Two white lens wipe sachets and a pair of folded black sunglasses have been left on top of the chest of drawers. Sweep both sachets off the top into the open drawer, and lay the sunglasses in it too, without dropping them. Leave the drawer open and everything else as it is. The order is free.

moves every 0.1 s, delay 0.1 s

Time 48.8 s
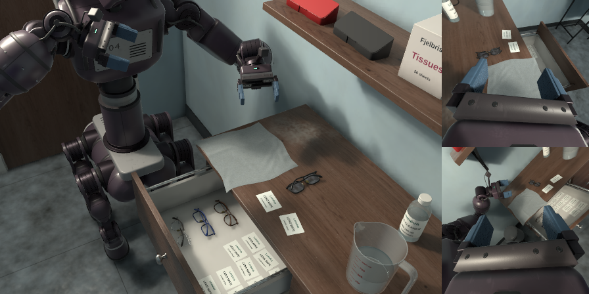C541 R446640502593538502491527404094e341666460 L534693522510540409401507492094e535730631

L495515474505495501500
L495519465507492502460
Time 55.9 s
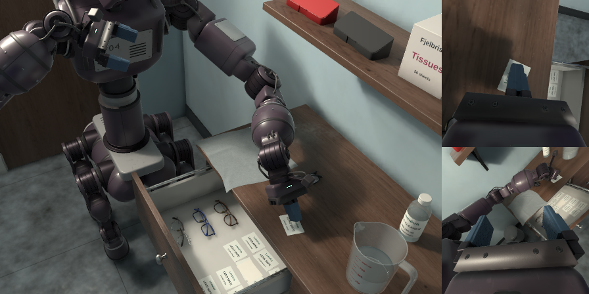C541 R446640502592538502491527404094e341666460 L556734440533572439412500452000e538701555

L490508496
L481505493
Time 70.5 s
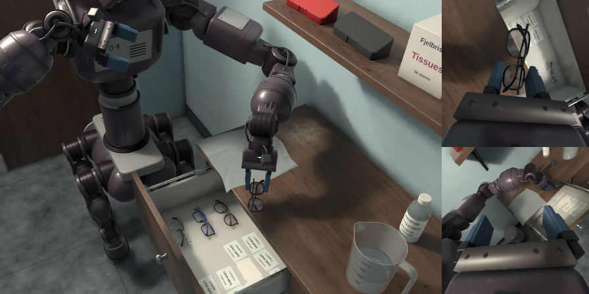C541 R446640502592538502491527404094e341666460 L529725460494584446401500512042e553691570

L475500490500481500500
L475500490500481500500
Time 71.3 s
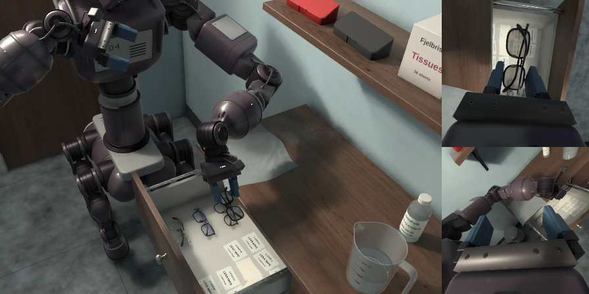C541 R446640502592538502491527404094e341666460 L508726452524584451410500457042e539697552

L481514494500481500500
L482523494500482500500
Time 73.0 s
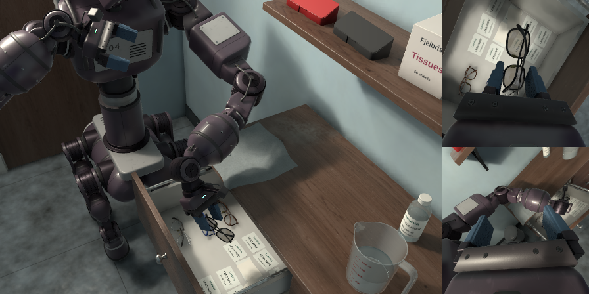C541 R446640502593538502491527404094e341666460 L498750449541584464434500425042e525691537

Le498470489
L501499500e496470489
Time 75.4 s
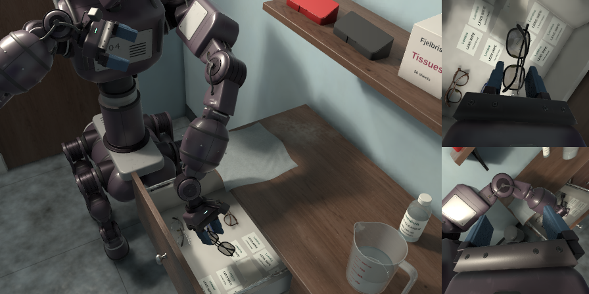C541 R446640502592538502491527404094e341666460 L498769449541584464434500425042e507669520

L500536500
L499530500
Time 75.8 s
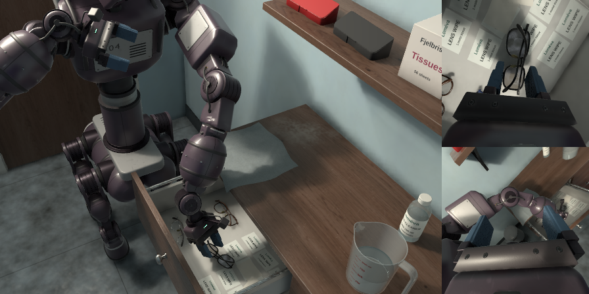C541 R446640502593538502491527404094e341666460 L498785449541584465434500425042e503685522

L500514500
L499512500
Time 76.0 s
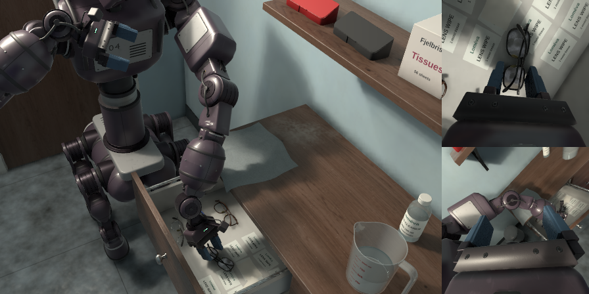C541 R446640502592538502491527404094e341666460 L498789449541584465434500425042e501688523

L500507500
hold
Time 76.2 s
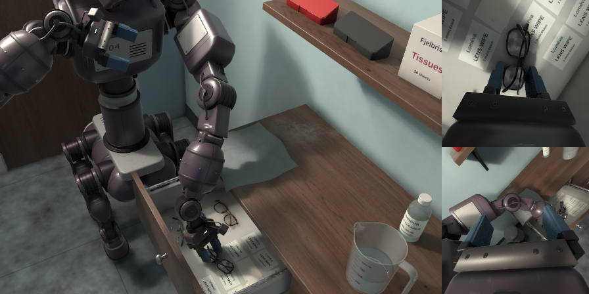C541 R446640502593538502491527404094e341666460 L498791449541584464434500425042e500691523

hold
hold
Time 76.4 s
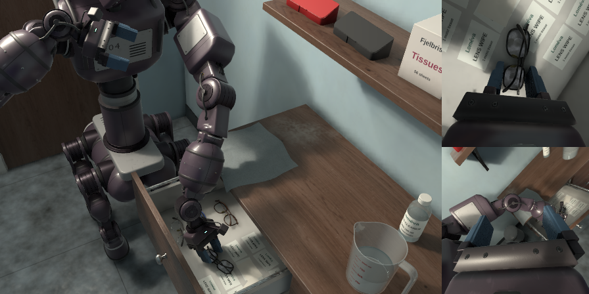C541 R446640502593538502491527404094e341666460 L498791449541584464434500425042e500691523

L501503500500500499519
hold
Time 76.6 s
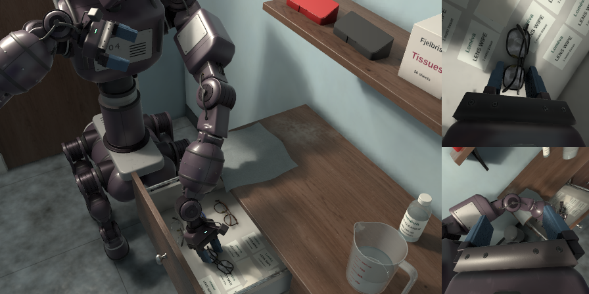C541 R446640502592538502491527404094e341666460 L498791449541584464434500425042e500691523

hold
hold
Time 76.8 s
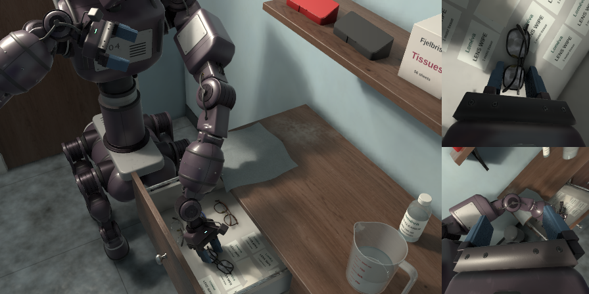C541 R446640502592538502491527404094e341666460 L498791449541584464434500425042e500691523

hold
hold
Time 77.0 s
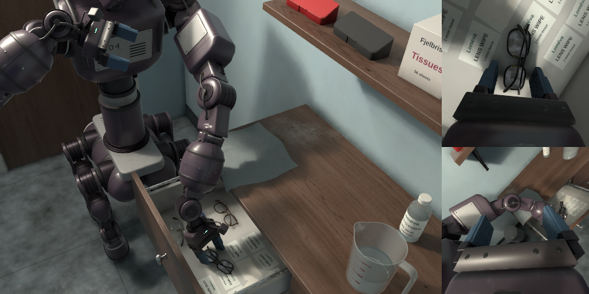C541 R446640502592538502491527404094e341666460 L498791449541584464434500425060e500691523

L500502500
L501493500
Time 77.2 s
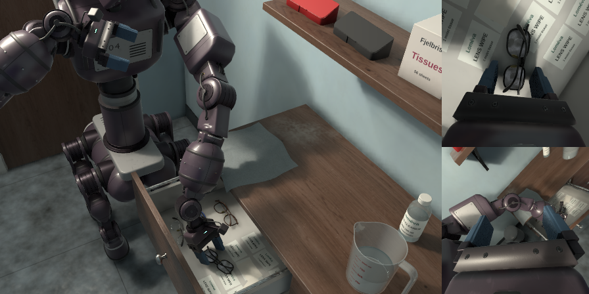C541 R446640502593538502491527404094e341666460 L498791449541584464434499425060e500691523

L501481500
L501466499
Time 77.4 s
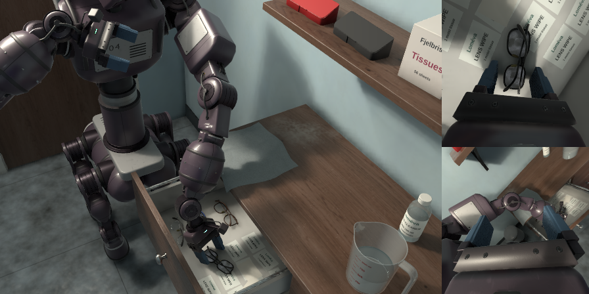C541 R446640502592538502491527404094e341667460 L498790449541584464434500425061e501690523

L500459500500500500534e513462496
L500455500e513457497
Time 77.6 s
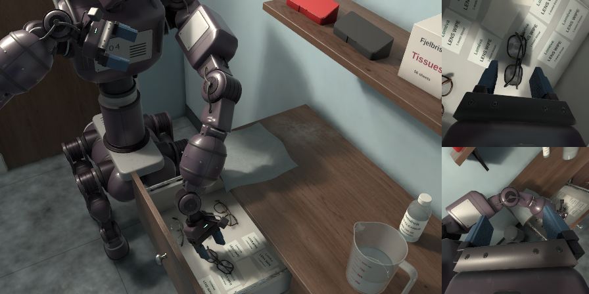C541 R446639502593538502491527404094e341666460 L498781449541583464434500425061e504684522

L500452501e514456498
L500450502e514456501
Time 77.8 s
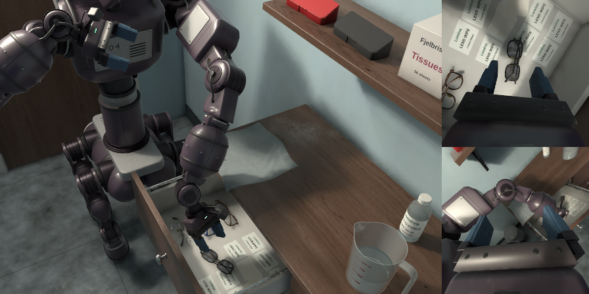C541 R446640502593538502491527404094e341666460 L498771449541583463434500425061e507675521

L499448502e512457503
L495448501e509459504
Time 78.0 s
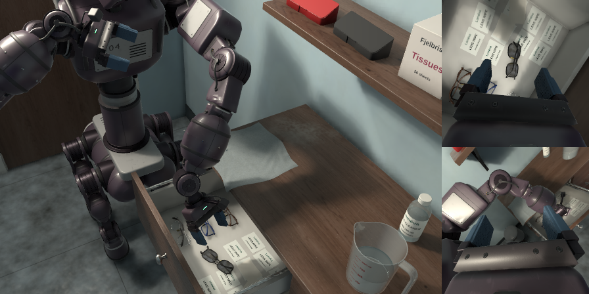C541 R446640502593538502491527404094e341666460 L498760450541584463434500425089e510665521

L490451501e505462504
L484453501e500464502
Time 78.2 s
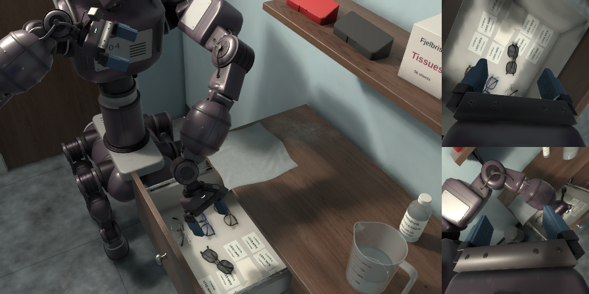C541 R446640502593538502491527404094e341666460 L496749450541584463434500425094e512656522

L479454501e495466502
L473458501e490471500
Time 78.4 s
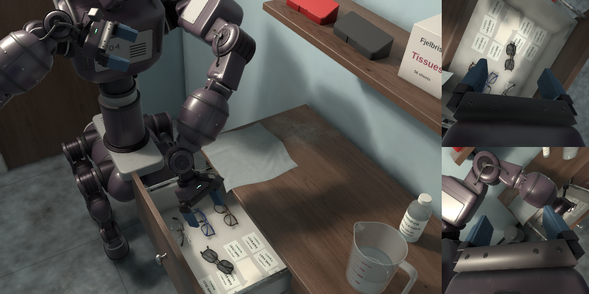C541 R446640502593538502491527404094e341666460 L493739450541584463434500425094e512648523

L471462500
L475472501
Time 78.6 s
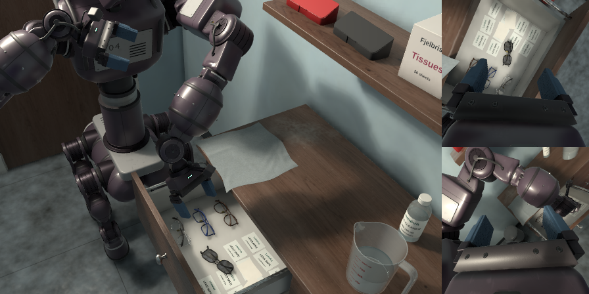C541 R446639502593538502491527404094e341666460 L487730451541584463434500425094e510641523

L483480500
L491490500
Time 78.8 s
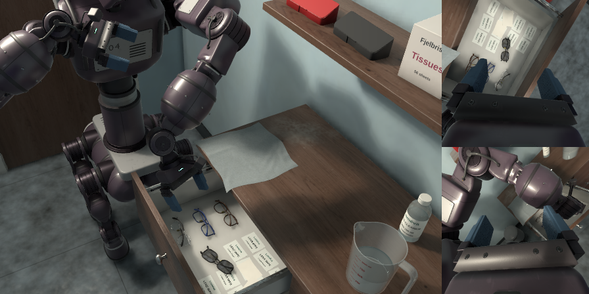C541 R446640502593538502491527404094e341666460 L482725451541584464434500425094e508637523

hold
hold
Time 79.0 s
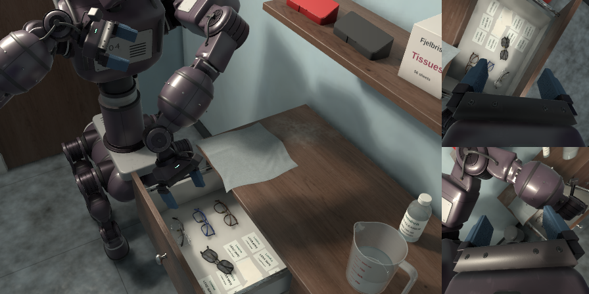C541 R446640502593538502491527404094e341666460 L480723451541584464434500425094e507635523

hold
hold
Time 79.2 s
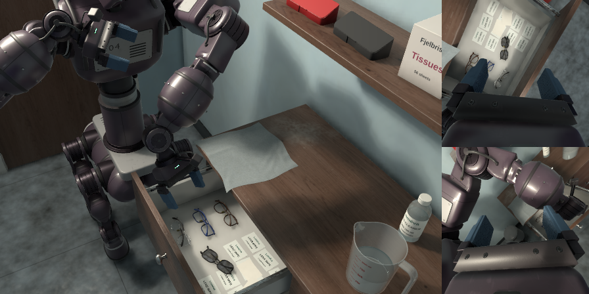C541 R446640502593538502491527404094e341666460 L480723451541584464434500425094e507636523

hold
L500500500
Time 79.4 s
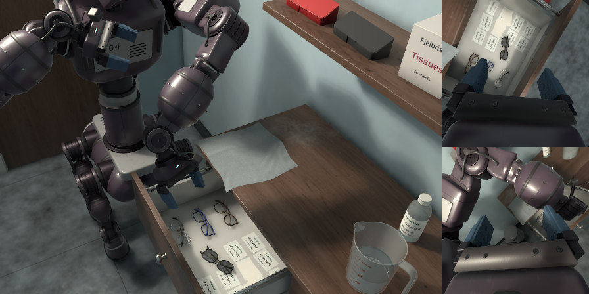C541 R446640502593538502491527404094e341666460 L480723451541584464434500425094e507636523

hold
hold
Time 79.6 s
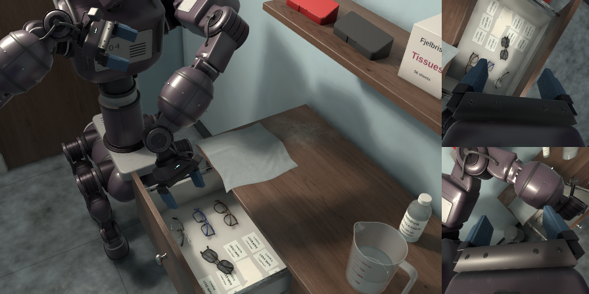C541 R446640502593538502491527404094e341666460 L480723451541584464434500425094e507636523

hold
hold
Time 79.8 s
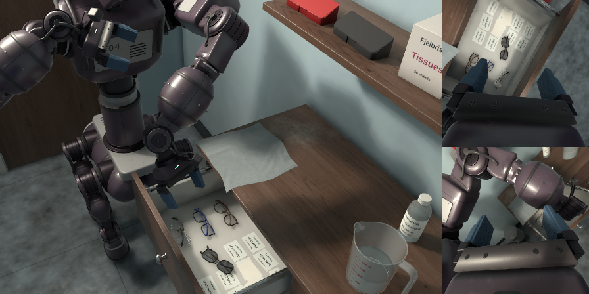C541 R446640502593538502491527404094e341666460 L480723451541584464434500425094e507636523

hold
hold
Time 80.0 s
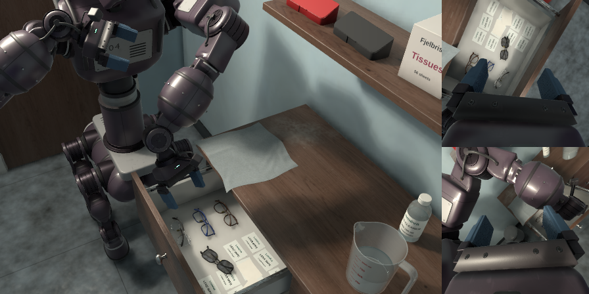C541 R446640502593538502491527404094e341666460 L480723451541584464434500425094e507636523

done
